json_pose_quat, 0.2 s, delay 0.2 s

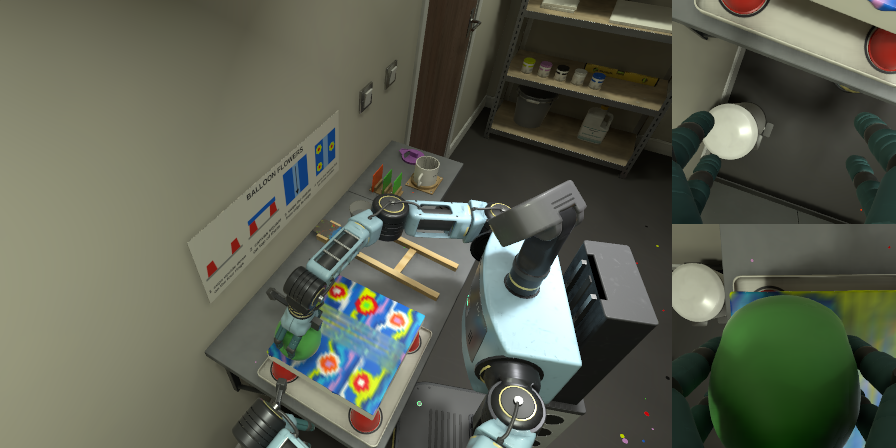R 518 76 179, 16 -6 -98, -34 -94 0, 76, tips 18 -45 131, 19 47 131, -19 49 131, -19 -49 131. L 497 289 151, 0 -29 -96, -100 0 0, 100, tips 19 58 131, 19 -58 131, -19 -58 131, -19 58 131. Base. Camera 320 574 1095, 14 -69 -71, -98 -19 -1
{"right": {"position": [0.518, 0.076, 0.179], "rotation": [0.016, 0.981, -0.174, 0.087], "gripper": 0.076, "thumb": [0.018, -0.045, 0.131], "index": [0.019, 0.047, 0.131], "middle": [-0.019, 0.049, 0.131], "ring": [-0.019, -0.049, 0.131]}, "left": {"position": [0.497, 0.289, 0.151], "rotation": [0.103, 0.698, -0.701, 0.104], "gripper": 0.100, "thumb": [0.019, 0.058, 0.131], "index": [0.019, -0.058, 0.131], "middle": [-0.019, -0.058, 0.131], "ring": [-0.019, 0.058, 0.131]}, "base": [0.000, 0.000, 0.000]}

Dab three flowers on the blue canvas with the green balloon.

{"right": {"position": [0.518, 0.076, 0.164], "rotation": [0.015, 0.981, -0.173, 0.086], "gripper": 0.064, "thumb": [0.018, -0.040, 0.131], "index": [0.019, 0.041, 0.131], "middle": [-0.019, 0.044, 0.131], "ring": [-0.019, -0.043, 0.131]}, "left": {"rotation": [0.103, 0.698, -0.701, 0.105], "index": [0.019, -0.057, 0.131]}}
